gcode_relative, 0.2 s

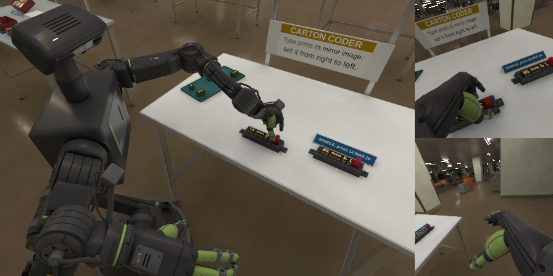R 320 -426 264, 63 37 -68, 65 -73 20, 96, tips 15 -12 123, 21 106 124, 4 106 125, -13 107 122, -28 104 102. L 631 11 72, 29 -26 -92, -69 -73 -1, 29, tips 15 -16 125, 15 -77 125, 7 -43 74, -10 -40 66, -21 -39 60. Base. Camera 309 -611 705, 7 71 -70, 99 -13 -3

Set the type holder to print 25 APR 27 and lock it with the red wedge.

T2 G91 G1 X-0.9 Y8.5 Z21.0 A0.0 B0.0 C0.0 S28.9
